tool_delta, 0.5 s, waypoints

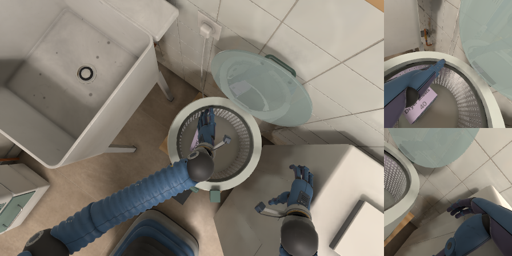R 301 792 -133, 0 100 0, 59 0 81, 116, tips 15 -27 139, 23 111 142, 6 111 142, -11 111 137. L 128 847 49, 74 66 13, 54 -47 -69, 28, tips 62 -120 84, 28 -155 116, 2 -170 120, -18 -162 112. Camera 1523, 0 100 8, 100 0 0

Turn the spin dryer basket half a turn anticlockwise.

R499500501500500500500 L487479474515509489509t500500500i505485481m507495495r500501501
